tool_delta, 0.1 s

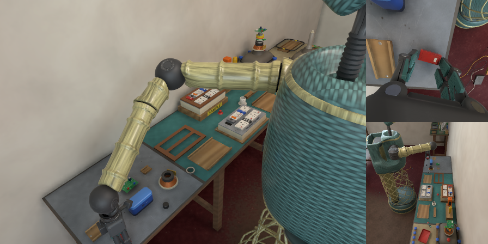R -274 894 506, 1 100 1, 58 0 -82, 53. Camera 933, -3 61 79, 100 6 0

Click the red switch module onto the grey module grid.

R500500500500500500483
